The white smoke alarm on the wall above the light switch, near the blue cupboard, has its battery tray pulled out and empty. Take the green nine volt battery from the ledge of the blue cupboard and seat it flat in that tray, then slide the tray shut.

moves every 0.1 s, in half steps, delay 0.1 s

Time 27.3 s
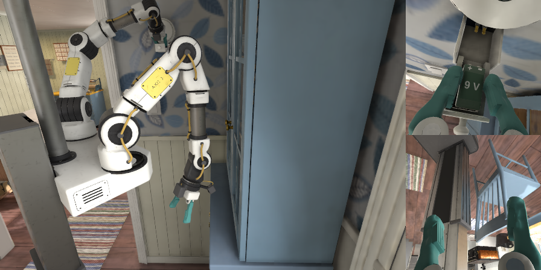C520 R477625397463591480561507421072e487501412 L450489545503565576600499497024e379490491

L499506494
L497512495
hold
hold
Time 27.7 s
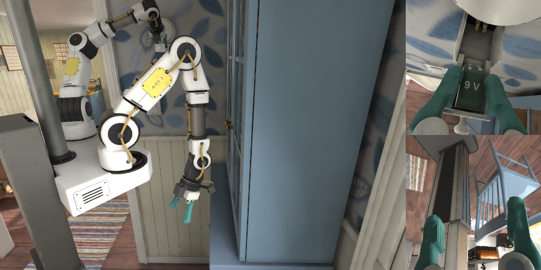C520 R477625397463591480561507421072e487501412 L450490544503565576600499497024e378490491

L499504498
hold
hold
L499504498498500501510
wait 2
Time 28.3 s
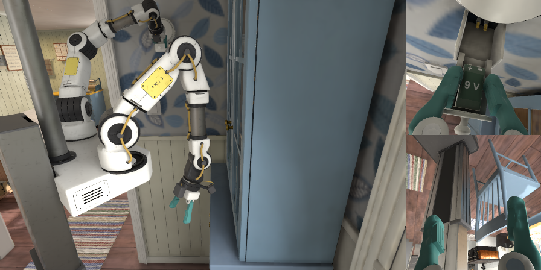C520 R477625397463591480561507421072e487501412 L450491544503565576600500497024e378490491

hold
hold
hold
hold
hold
